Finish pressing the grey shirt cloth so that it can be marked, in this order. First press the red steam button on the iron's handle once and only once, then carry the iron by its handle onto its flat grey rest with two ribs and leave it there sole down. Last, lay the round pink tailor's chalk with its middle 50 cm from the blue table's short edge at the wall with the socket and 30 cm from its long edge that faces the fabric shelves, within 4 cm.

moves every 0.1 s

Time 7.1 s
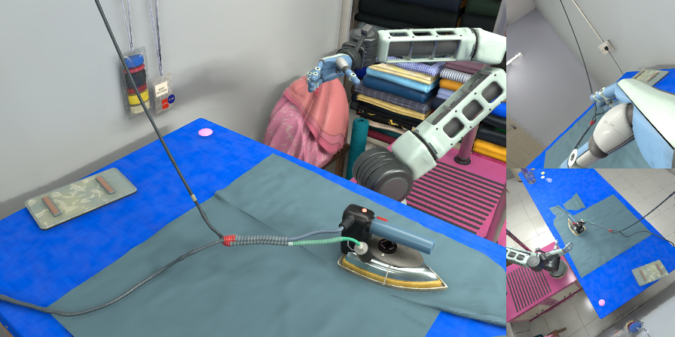C534 R547616507504514401400496496080t513490603i518589604m503590605r489590602l476588586e676620553

Rt500501500i500499500m500499500r500499500
R498500499501500499500t500509501i500491501m500491500r500491500l500493504
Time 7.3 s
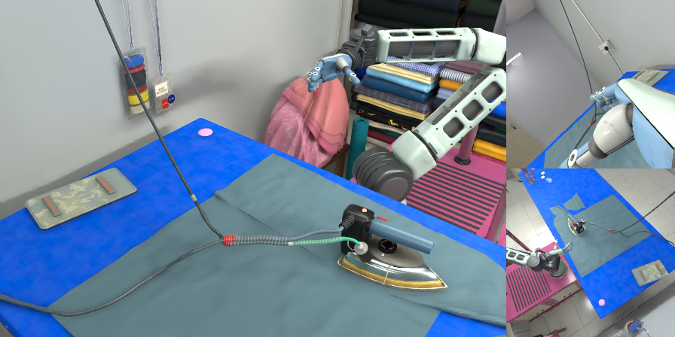C534 R547616507504514401400496496080t513490603i518588605m503589605r489589602l476588586e676620553

R494500496502500497500t500511501i500487501m500488500r500488500l500491504
R488500492504499494500t500515501i500486501m500488500r500488500l501491504
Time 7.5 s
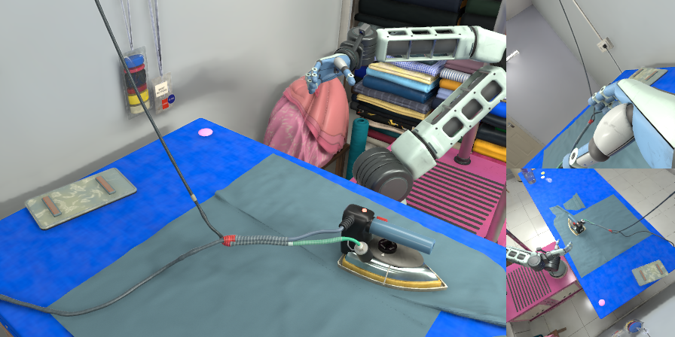C534 R545616505504516401400499496068t513498604i518579605m503580605r489580602l476581589e675619552

R481500488506499491500t500512500i500489500m500488500r500488500l501491503
R475500485508499488500t500506500i500498500m500499500r500494500l500495502
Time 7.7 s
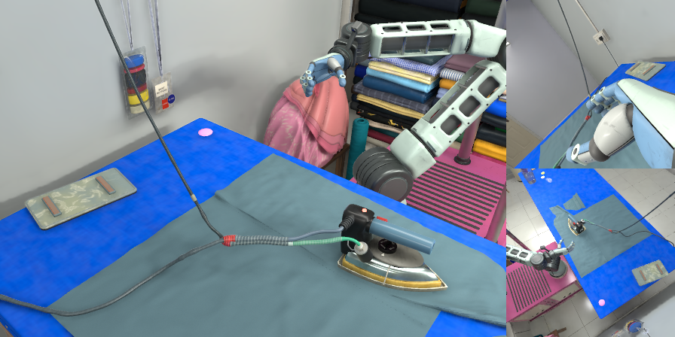C534 R541616503506521402400507495054t513506605i518572606m503574605r490574602l477576591e670614550

R471501481509499486500t501519499i500491500m500494500r500494500l500494501
R470502479510499485500t500503500i500499500m500499500
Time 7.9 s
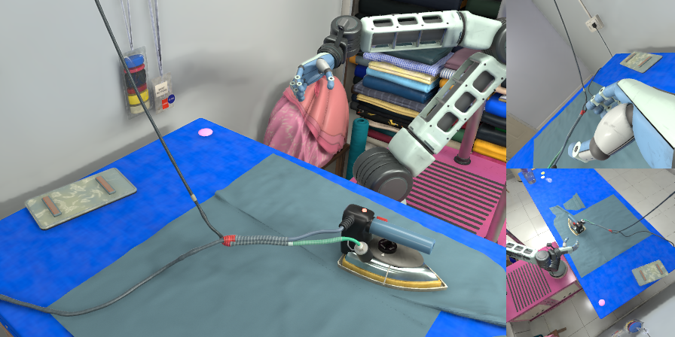C534 R534617498510527404402518495046t513513605i518570606m503573605r490571602l477573592e663606547

R470502479510499485500t501516498i500491499m500494499r500498500l500498500
R471501479510499485500t500493500i500502500m500498500
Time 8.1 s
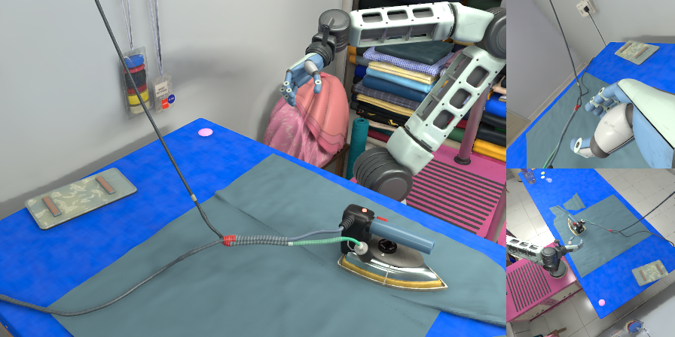C534 R528618494514533407405530496038t513517604i518566605m503571605r490570602l477572592e654599543

R472501479510500485500m500498500
R473501479510500485500i500504500e461478479
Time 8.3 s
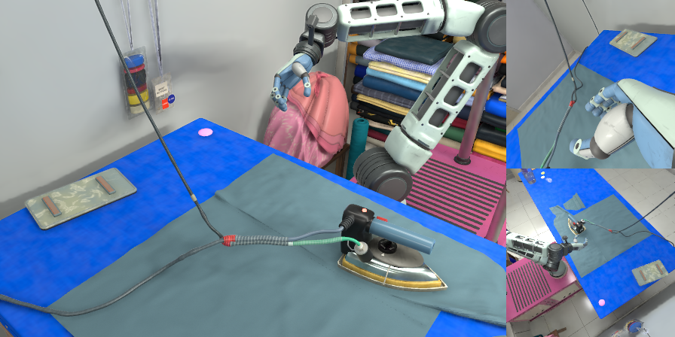C534 R522618489518539410409541499046t513511604i518569606m503570605r490570602l477572592e645594539

R474501478511501485500
R476502478511501486500
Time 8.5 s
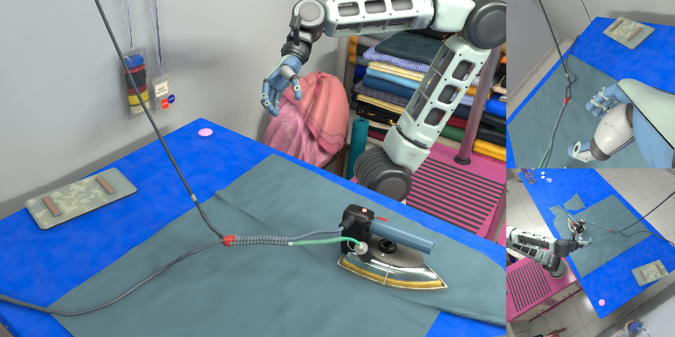C534 R516619484523544413414551504048t513509604i518570605m503570605r490570602l477572592e636589534

R478502477510501486500
R480502477510502486500
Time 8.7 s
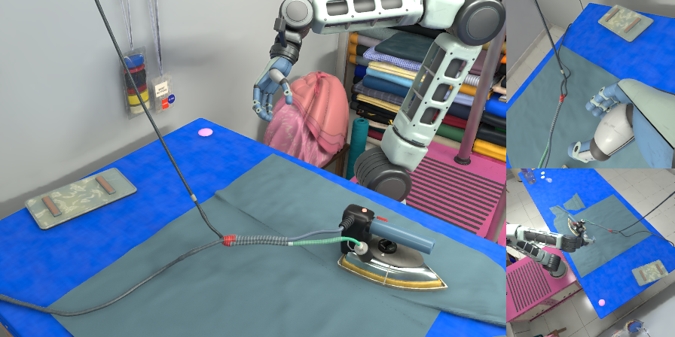C534 R512620479527548416420559508048t513509604i518570605m503570605r490570602l477572592e628586531

R481502476511503486500
R485502476512505486500
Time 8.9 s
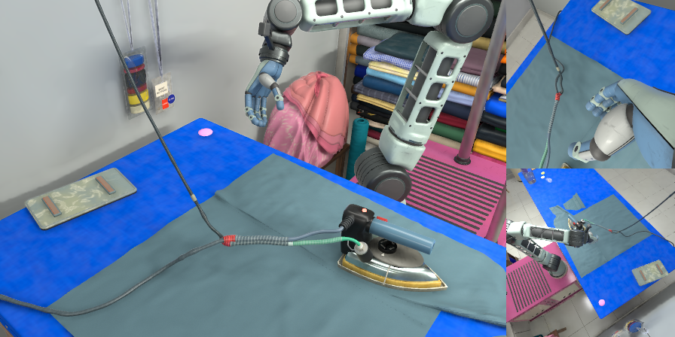C534 R508620474530552420427567516048t513509604i518570605m503570605r490570602l477572592e619583529

R490503476511506487500
R496503475512507489500
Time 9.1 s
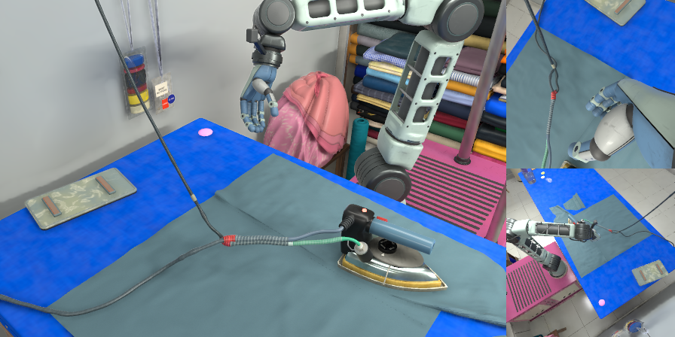C534 R506621470531555423433571523048t513509604i518570605m503570605r490570602l477572592e613582527

R503504476512508490500
R510505476512510492500
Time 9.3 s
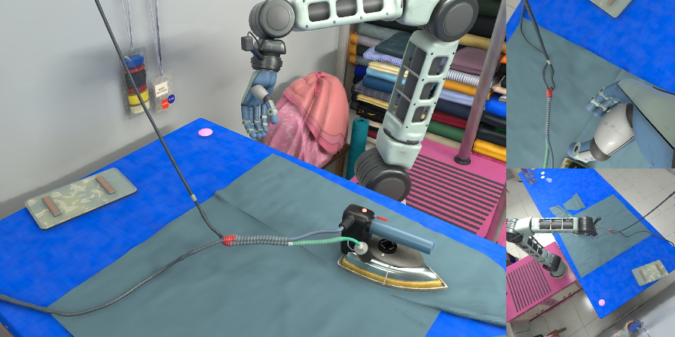C534 R507623464530561427442573537048t513509604i518570605m503570605r490570602l477572592e609581526

R516506478512511494500
R522506480513512496500
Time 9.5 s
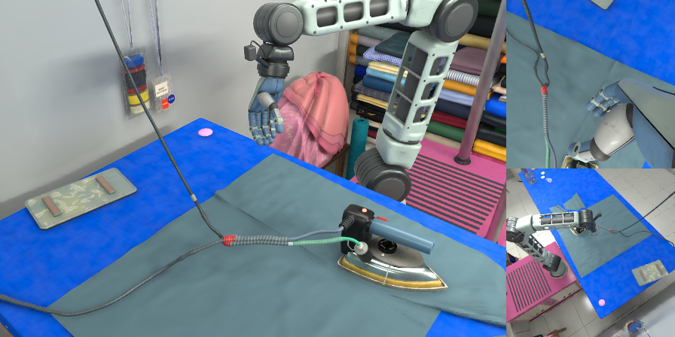C534 R510625459527567431449571549048t513509604i518570605m503570605r490570602l477572592e608581525

R526507482513513498500
R530507484512514500500
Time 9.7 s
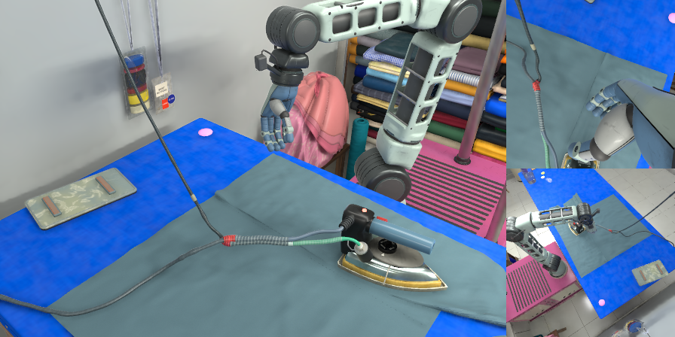C534 R516626455520573435455566560048t513509604i518570605m503570605r490570602l477572592e610582524

R532508486512514501500e519504494
R534509487512513501500
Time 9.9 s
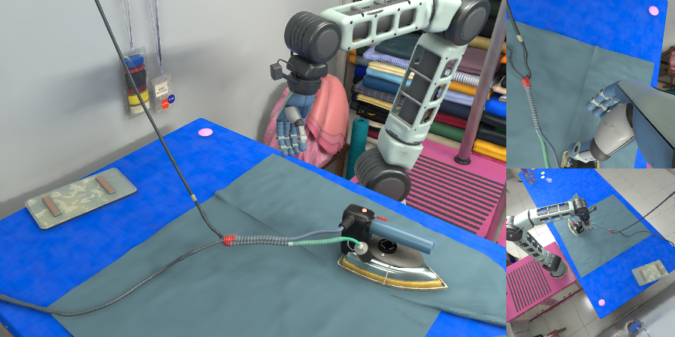C534 R521628453515578439459561568048t513509604i518570605m503570605r490570602l477572592e614582523

R535510488512513501500
R534510488512513501500
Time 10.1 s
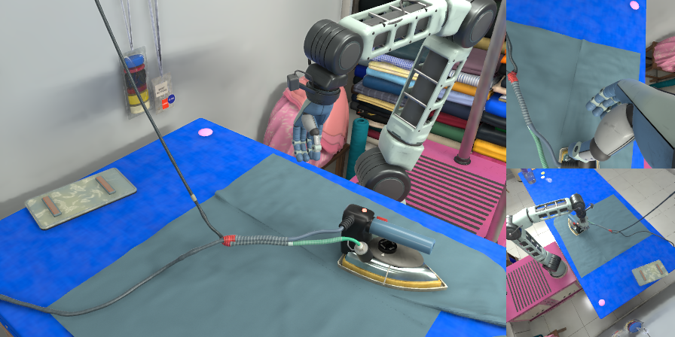C534 R530631450507585447468552579048t513509604i518570605m503570605r490570602l477572592e618583522

R534511488512514502500
R533512489512514502500
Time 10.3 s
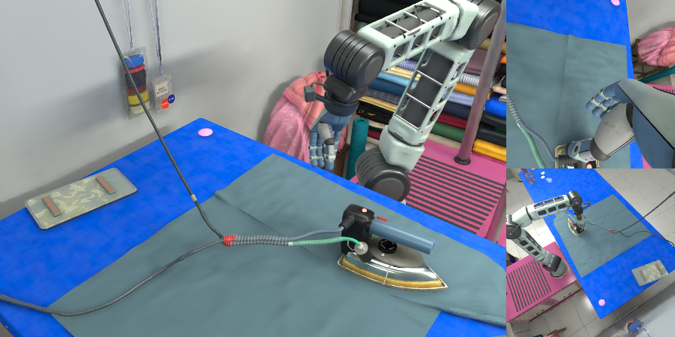C534 R537634447500589454476544586048t513509604i518570605m503570605r490570602l477572592e620584521

R534512489513513501500
R532512489513513500500
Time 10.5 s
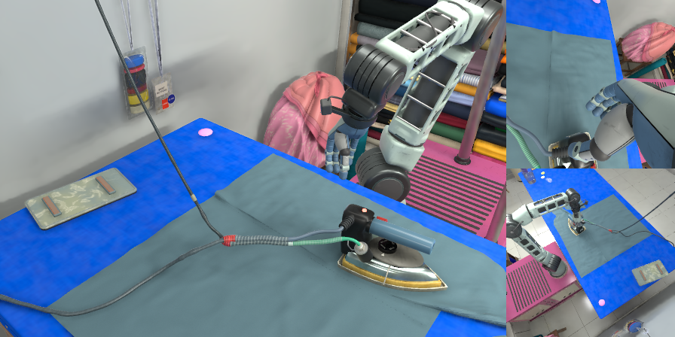C534 R544637445495593464484535592048t513509604i518570605m503570605r490570602l477572592e620584519

R531512490512514500500e494499489
R531514490512514500500e491499487
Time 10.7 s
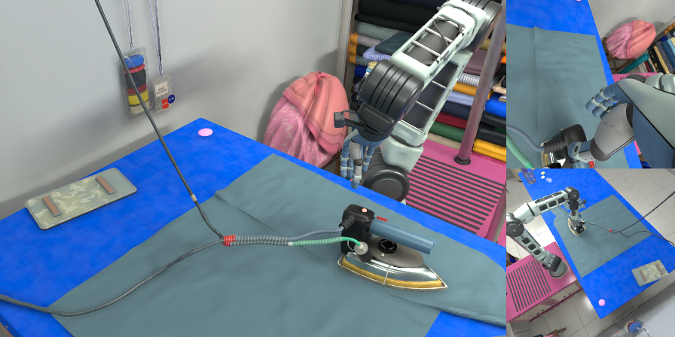C534 R549639444492595471492529595048t513509604i518570605m503570605r490570602l477572592e619584517

R530514490513513500500e497501480
R528513490513513499500e512507468
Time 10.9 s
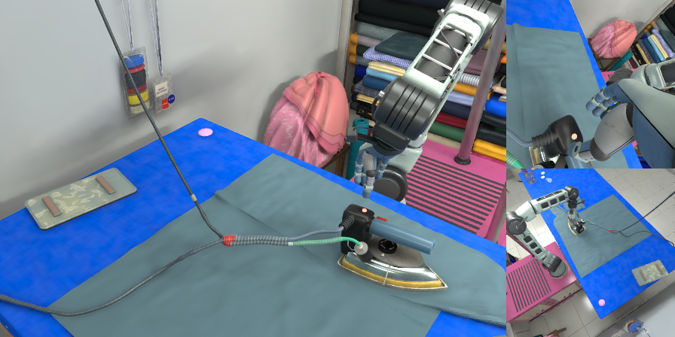C534 R555642442490598481501519598048t513509604i518570605m503570605r490570602l477572592e618584513

R527514490512514498500e529516455
R525515489511513498500e537522450
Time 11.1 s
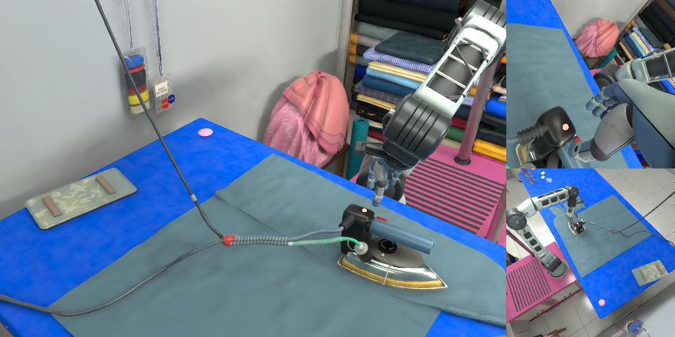C534 R561645440489599491512510599048t513509604i518570605m503570605r490570602l477572592e624587504

R522513490511511498500e530522456
R516510493508508498500
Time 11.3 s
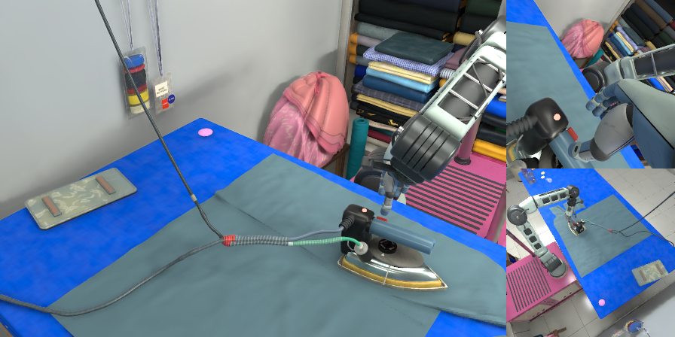C534 R566648438490599501520502598048t513509604i518570605m503570605r490570602l477572592e631592494

R511506497505506498500
R506503499
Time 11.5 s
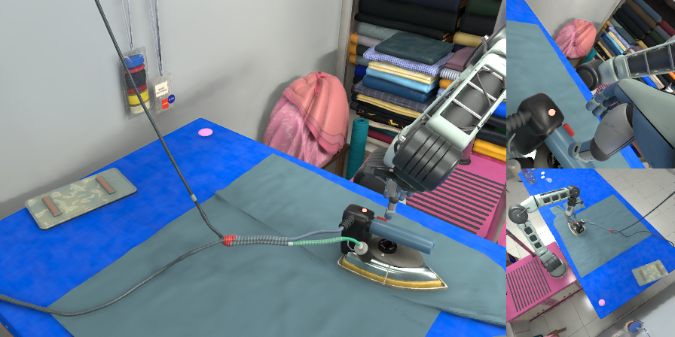C534 R569650437492599506526497597048t513509604i518570605m503570605r490570602l477572592e633594490

R503500500501501500500
hold
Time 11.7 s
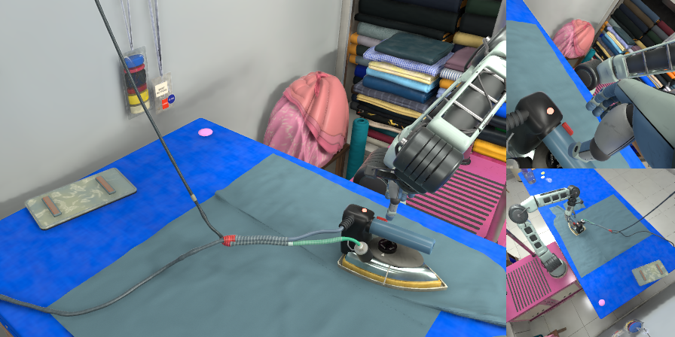C534 R569650437491599506526496597048t513509604i518570605m503570605r490570602l477572592e634595489

R500499501
hold
hold
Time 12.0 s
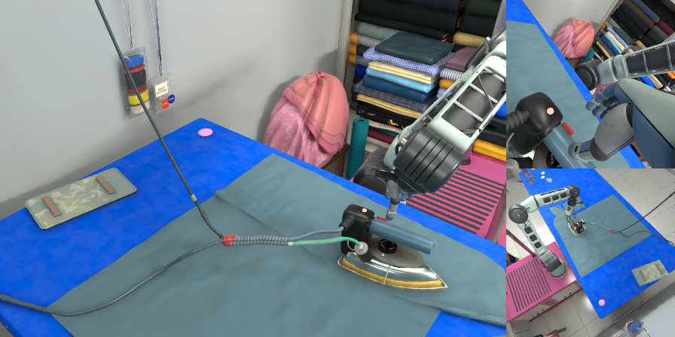C534 R569650437491599506526496597048t513509604i518570605m503570605r490570602l477572592e634595489

hold
R501498502
hold
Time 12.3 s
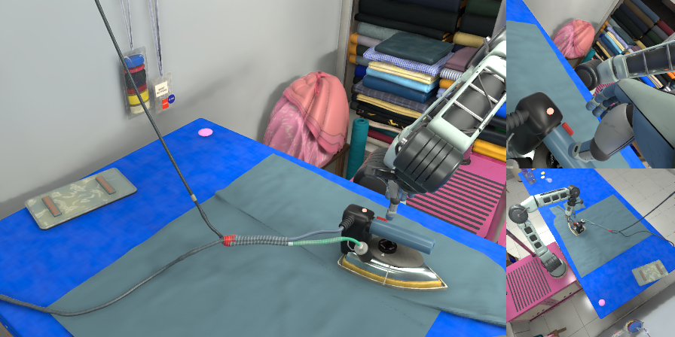C534 R569650437491599506526496597048t513509604i518570605m503570605r490570602l477572592e634595489

hold
R500500500
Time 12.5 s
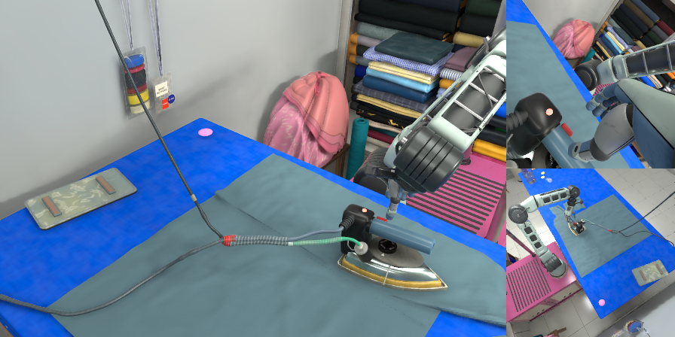C534 R569650437491599506526496597048t513509604i518570605m503570605r490570602l477572592e634595489

R499504498
R499510496
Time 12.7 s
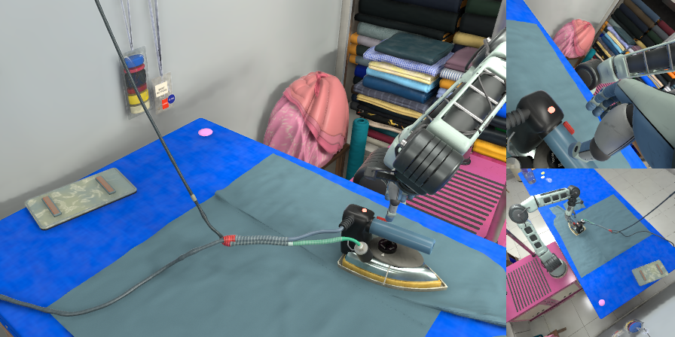C534 R569652436491599506526496597048t513509604i518570605m503570605r490570602l477572592e634595488

R497516493500501500500
R496519490
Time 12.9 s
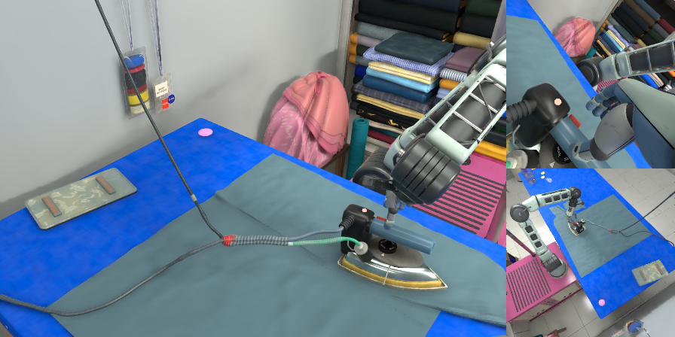C534 R568656434492599506527496596048t513509604i518570605m503570605r490570602l477572592e634596485

R496515491e498505486
R496509493
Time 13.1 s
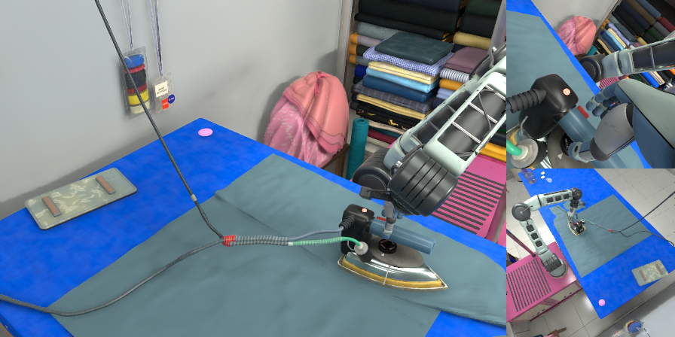C534 R567659432492599506527496596048t513509604i518570605m503570605r490570602l477572592e634598482

R496505495
R497503496
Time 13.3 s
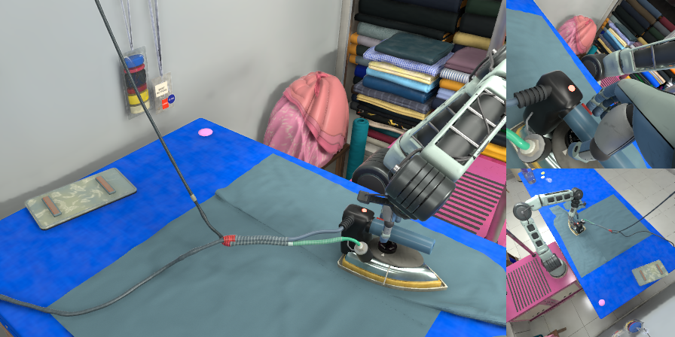C534 R566660431492599506527496596049t513509604i518571605m503570605r490570602l477572592e634599480

R499501498
Ri500497500
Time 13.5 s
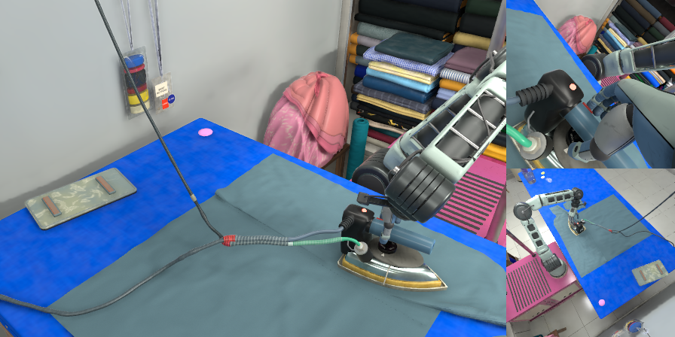C534 R566660431492599507527496596050t513509604i517573605m503571605r490570602l477572592e634599479

hold
Ri500496500
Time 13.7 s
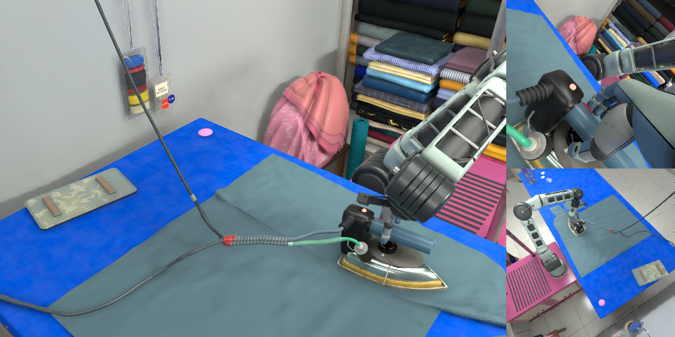C534 R566660431492599507527496596050t513509604i517572605m503571605r490570602l477572592e634599479

R500500501i500495501
R503498503
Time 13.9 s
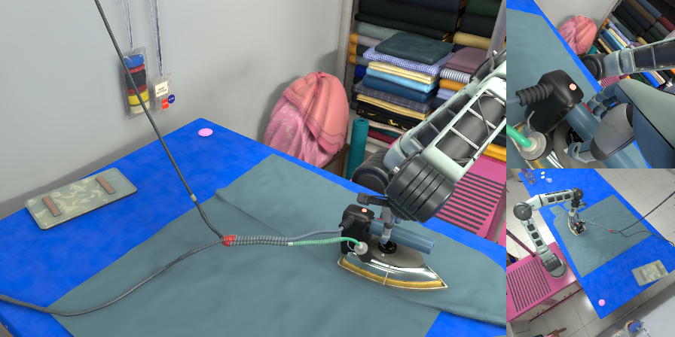C534 R566660431492599507527496596050t513508604i517572605m503571605r490570602l477572592e634599479

R507495505i500494501m500498500
R509494505499502501500m500499500
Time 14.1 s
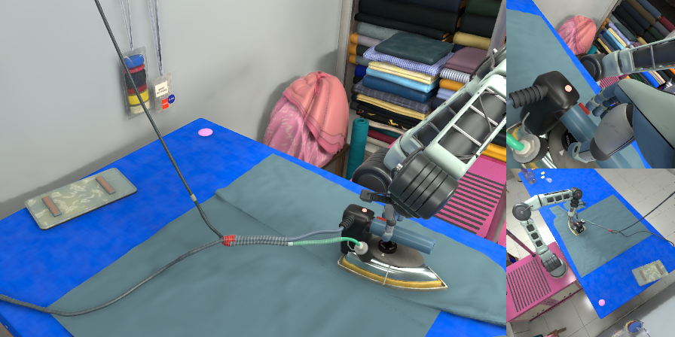C534 R568659432491599506527496596048t513508604i518569606m503569605r490570602l477572592e634598481

R509495504499505502500i500496500
R507498501499509503500i500501499m500501500
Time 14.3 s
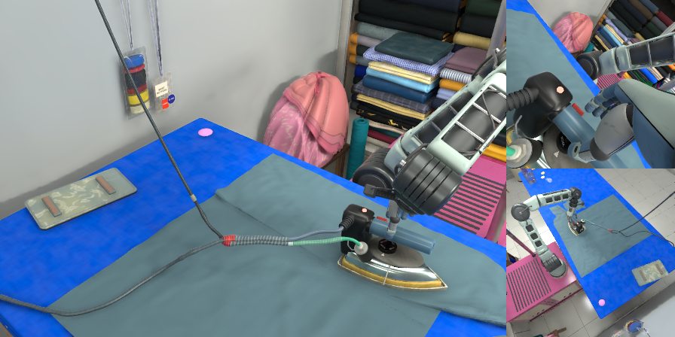C534 R570658432490599506532497595047t513508604i517566606m503569605r490570602l477572592e636599482

R505502498499511504500i500503499
R502505497500510503500e506508490
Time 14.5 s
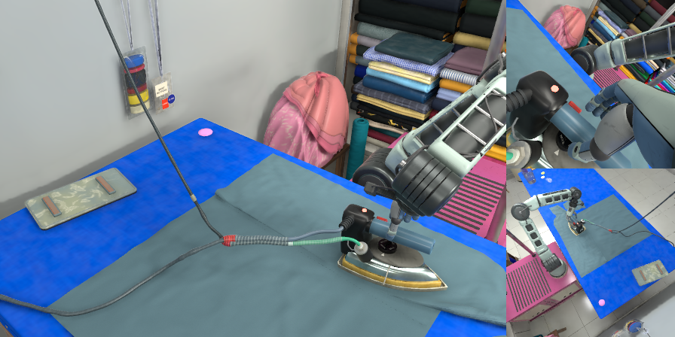C534 R570659431487599507540499592048t513508604i518569605m503570605r490570602l477572592e638601480

R501507498500507502500e503506491
R501509499499504501500e503505493
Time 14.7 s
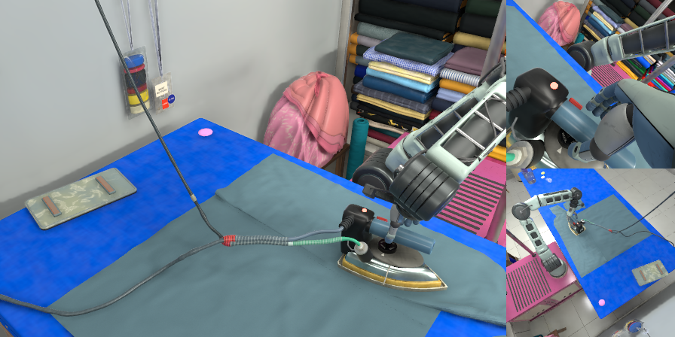C534 R571661431486599507544500590049t513508604i518570605m503570605r490570602l477572592e639602478

R501512500500502501500e503505494
R500512500
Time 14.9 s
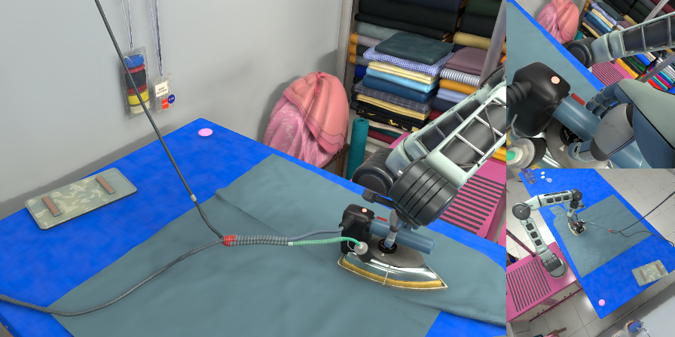C534 R571664431486599508545500589049t513508604i518570605m503570605r490570602l477572592e640603477

R500509500
R500504501
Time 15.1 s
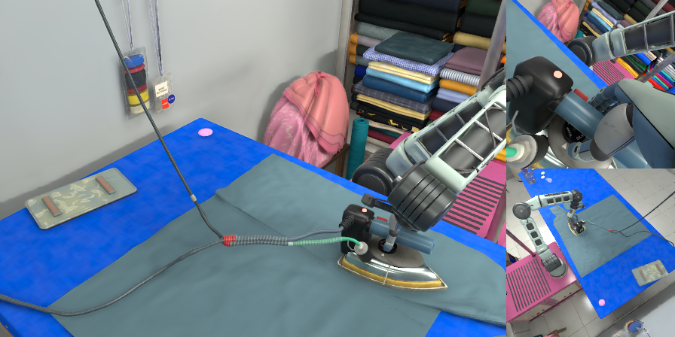C534 R571666431486599508545499589049t513508604i518570605m503570605r490570602l477572592e640604475

R500501501
hold
hold
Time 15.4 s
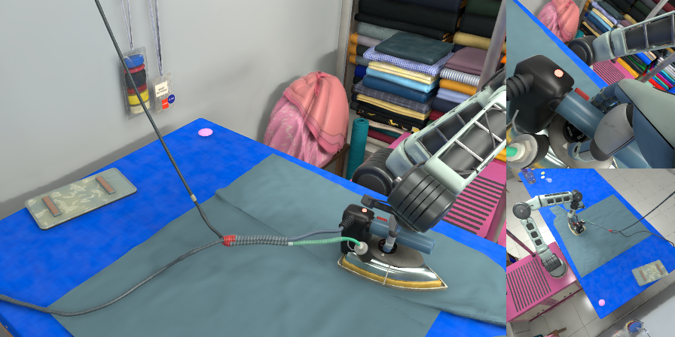C534 R570666431486599508545500589049t513508604i518570605m503570605r490570602l477572592e640604475

Rt500504500i500496500m500496500r500496500l500495500
Rt500505500i500495500m500495500r500495500
Ri500495500m500495500r500495500l500495500
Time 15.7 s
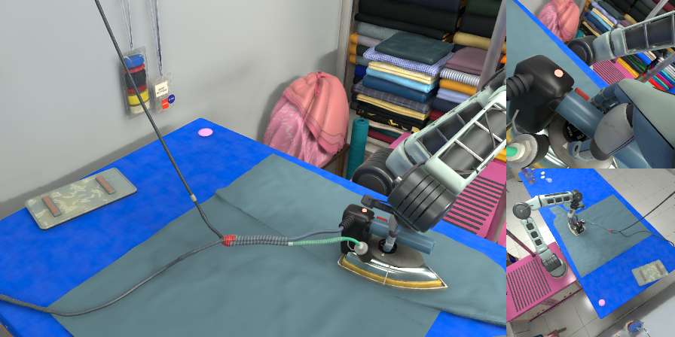C534 R570666431486599508545500589044t513511605i517567605m503567605r490567602l477568592e640604475

Rt500505500i500495500m500495500r500495500l500495500
Ri500495500m500495500r500495500l500495500
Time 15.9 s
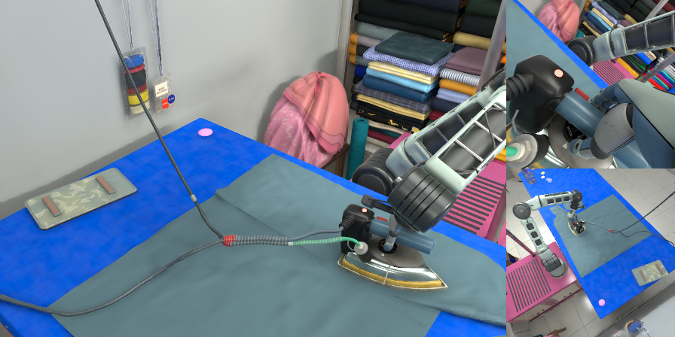C534 R571666431486599507545500589039t513513605i517564605m503565605r490565602l477566592e640604475

Rt499504500m500495500r500495500l500495500
Rt499504500i500496500m500495500r500495500l500495500
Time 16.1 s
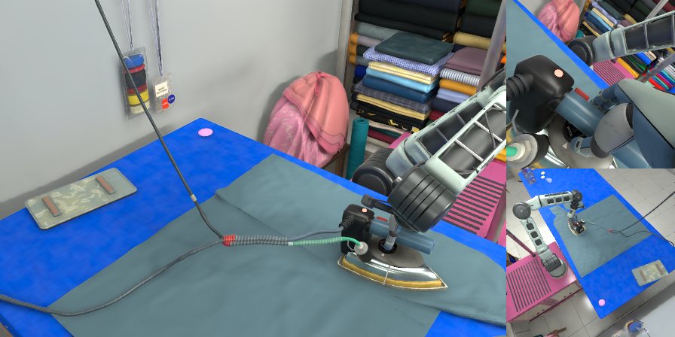C534 R570666431486599507545500589033t513515605i517561605m503561605r490562602l477563592e640604475

Rt500504500i500496500m500495500r500495500l500495500
Rt500504500i500496500m500495500r500495500l500495500
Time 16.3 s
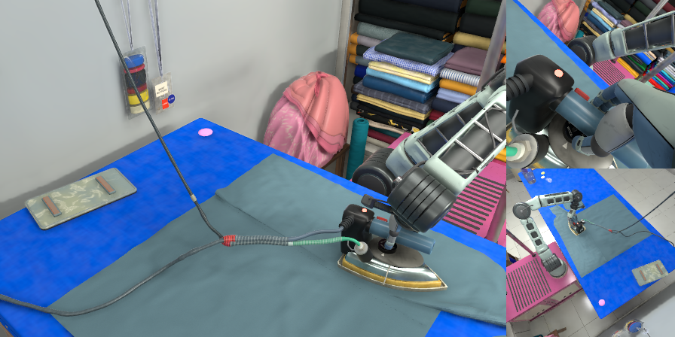C534 R570666431486599507545500589028t512518605i517559605m503559605r490559602l477560592e640604475

Rt500505500i500496500m500495500r500495500l500495500
Rt500505500i500496500m500495500r500495500l500495500
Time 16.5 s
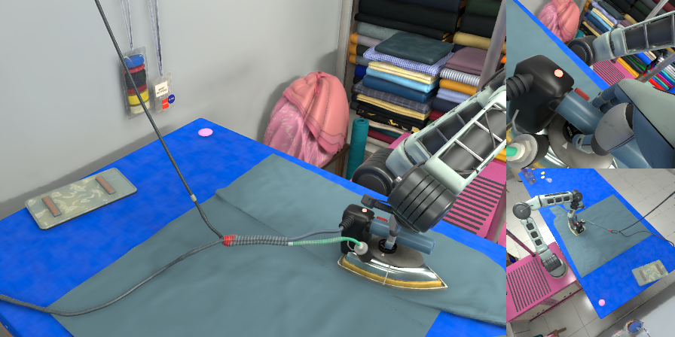C534 R571666431486599507545500589024t513520605i517557605m503556605r490556602l477557592e640604475

Rt500505500i500501500m500495500r500495500l500495500
Rt500505500i500501500m500495500r500494500l501500500
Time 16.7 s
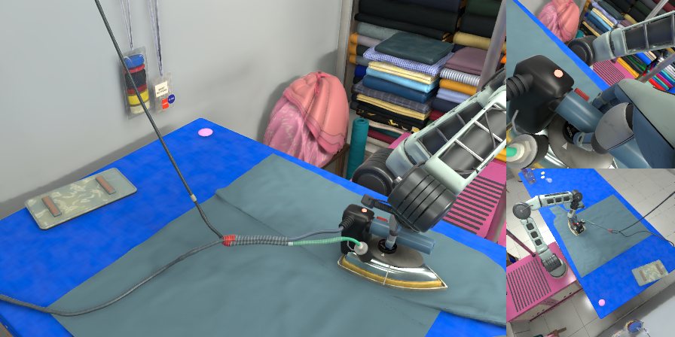C534 R571666431486599508545500590020t513522605i517556605m503553605r490553602l476555592e640604475

Rt500499500m500494500r500494500
Rt501508498i500495499m500498499r500498499l501498500
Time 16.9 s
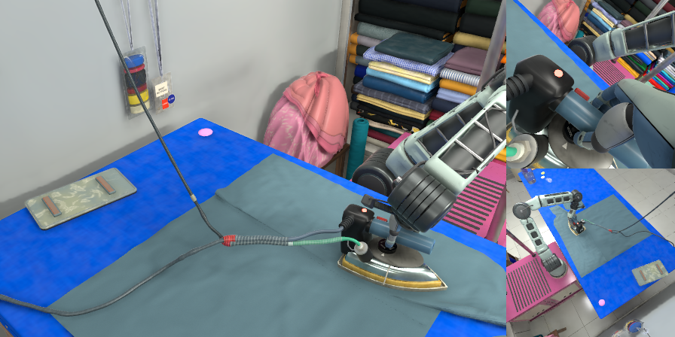C534 R571666431486599507544500590019t513523605i517557605m503551606r489551603l477556592e640604475

Rt502523492i500487497m500495497r500496498
Rt504536483i499481493m500492495l500497499
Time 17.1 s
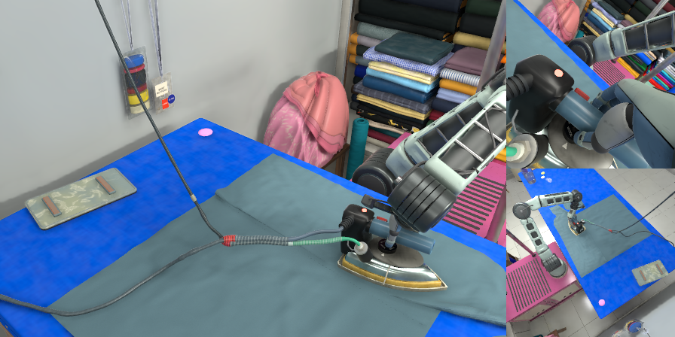C534 R571666431486599507544500590017t513523605i517556605m503551606r489550603l477555592e640604475

Rt505536481i499481493m501490495r501494498l500496499
R500497501t504535481i499481492m501490495
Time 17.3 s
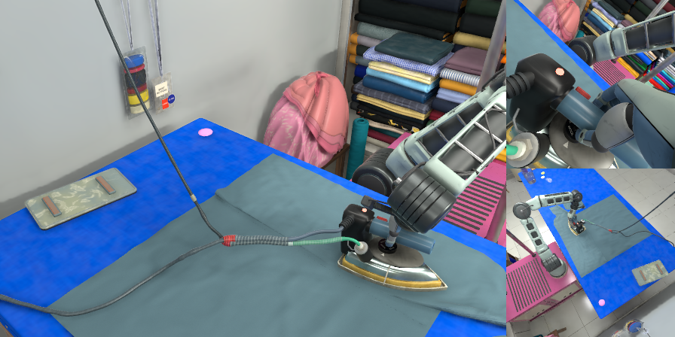C534 R570667430486599508544499590011t513528603i517554605m503549605r489549602l477555592e640604475

R498491503i500481493
R497483504t504532483l500495499
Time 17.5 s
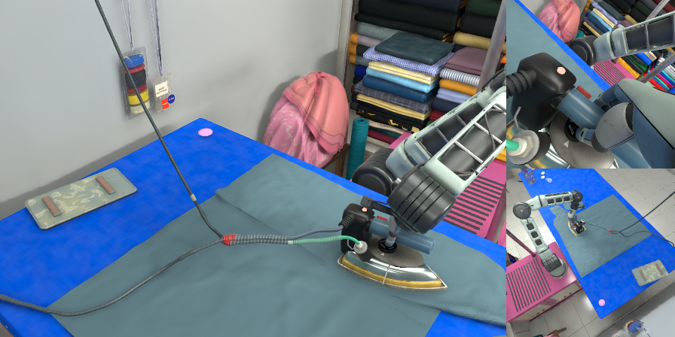C534 R570667430486599508544499590010t513528603i516554604m504549605r490549602l476555592e640604475

R498472503t504533482l501497500
R499463502e492489512
